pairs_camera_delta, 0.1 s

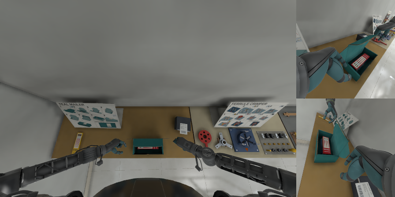R 215 335 731, -12 33 94, -81 -58 11, 16, tips 15 25 124, 15 69 126, 6 43 74, -10 40 66. L -179 365 713, 52 63 58, -45 78 -44, 17, tips 15 -24 125, 15 -69 126, 6 -43 74, -10 -40 66. Base. Head 0 69. Camera 1696, 0 -36 -93

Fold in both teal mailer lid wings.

R: position x=+0 y=+0 z=+0 grip=-1 thumb thumb_x=+0 thumb_y=+0 thumb_z=+0 index index_x=+0 index_y=+0 index_z=+0 middle middle_x=+0 middle_y=+0 middle_z=+0 ring ring_x=+0 ring_y=+0 ring_z=+0 | L: position x=+3 y=-16 z=-5 rotation rx=-0.4 ry=+4.0 rz=-9.6 grip=+1 thumb thumb_x=+0 thumb_y=+0 thumb_z=+0 index index_x=+0 index_y=-1 index_z=+0 middle middle_x=+0 middle_y=+0 middle_z=+0 ring ring_x=+0 ring_y=+0 ring_z=+0 | base forward=+0 left=+0 turn_left=+0.0
